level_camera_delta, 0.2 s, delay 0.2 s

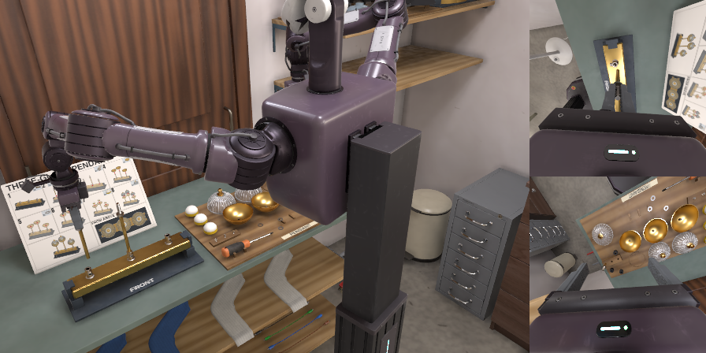R 113 569 1449, 7 100 -2, -95 6 -29, 110. L -540 677 978, 0 100 0, -39 0 92, 8. Base. Camera 933, -2 49 87, 100 4 0

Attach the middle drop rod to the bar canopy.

R500500500 L497513492501500499492 B500500500
